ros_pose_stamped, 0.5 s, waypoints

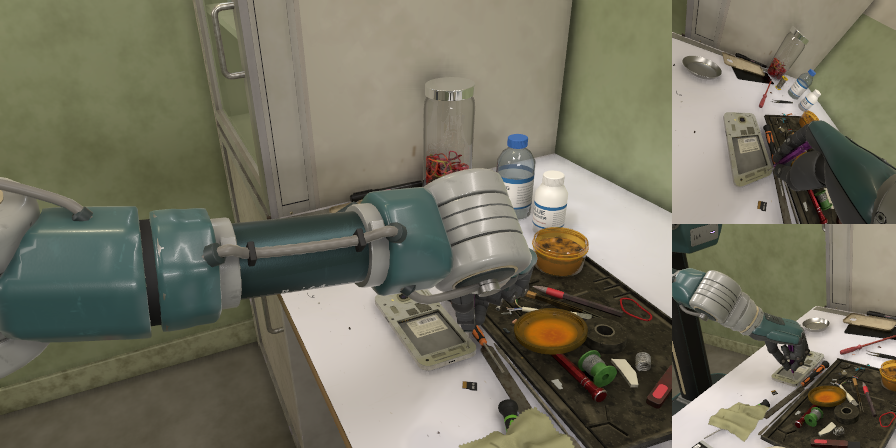R 661 -345 57, 6 12 -99, 69 71 12, 0, tips 15 41 124, 24 56 126, 6 53 125, -10 41 62, -21 40 56. Camera 398 -757 447, 26 83 -49, 94 -33 -8
pose: {position: {x: 0.6613, y: -0.3451, z: 0.0574}, orientation: {x: 0.372, y: 0.926, z: 0.066, w: 0.005}}
gripper: {position: 0.0000}
thumb: {thumb_x: 0.0147, thumb_y: 0.0415, thumb_z: 0.1240}
index: {index_x: 0.0245, index_y: 0.0557, index_z: 0.1265}
middle: {middle_x: 0.0063, middle_y: 0.0532, middle_z: 0.1245}
ring: {ring_x: -0.0097, ring_y: 0.0409, ring_z: 0.0617}
little: {little_x: -0.0215, little_y: 0.0401, little_z: 0.0555}

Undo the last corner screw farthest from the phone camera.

pose: {position: {x: 0.6614, y: -0.3447, z: 0.0532}, orientation: {x: 0.245, y: 0.967, z: 0.065, w: -0.006}}
gripper: {position: 0.0003}
thumb: {thumb_x: 0.0152, thumb_y: 0.0450, thumb_z: 0.1229}
index: {index_x: 0.0232, index_y: 0.0510, index_z: 0.1245}
middle: {middle_x: 0.0064, middle_y: 0.0538, middle_z: 0.1250}
ring: {ring_x: -0.0097, ring_y: 0.0410, ring_z: 0.0617}
little: {little_x: -0.0212, little_y: 0.0401, little_z: 0.0555}
